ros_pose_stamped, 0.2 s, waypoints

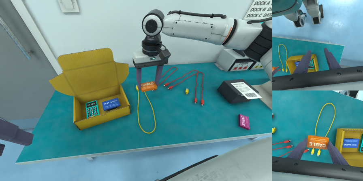R 487 -211 125, -1 -1 -100, 10 99 -1, 74. L 316 197 232, 5 -14 -99, 0 99 -14, 50. Base. Head -20 46. Camera 146 -28 485, 65 -24 -72, -34 -94 0
right_pose: {position: {x: 0.4870, y: -0.2112, z: 0.1246}, orientation: {x: -0.052, y: -0.999, z: 0.004, w: 0.002}}
right_gripper: {position: 0.0738}
left_pose: {position: {x: 0.3161, y: 0.1971, z: 0.2316}, orientation: {x: -0.002, y: 0.997, z: -0.069, w: 0.027}}
left_gripper: {position: 0.0496}
base: {forward: 0.0000, left: 0.0000, turn_left: 0.000}
head: {pan: -0.350, tilt: 0.804}

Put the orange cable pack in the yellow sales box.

right_pose: {position: {x: 0.4980, y: -0.1547, z: 0.1276}, orientation: {x: -0.035, y: -0.999, z: 0.000, w: 0.001}}
right_gripper: {position: 0.0602}
left_pose: {position: {x: 0.3162, y: 0.1970, z: 0.2320}, orientation: {x: -0.002, y: 0.997, z: -0.070, w: 0.027}}
base: {forward: -0.0002, left: 0.0000, turn_left: 0.000}
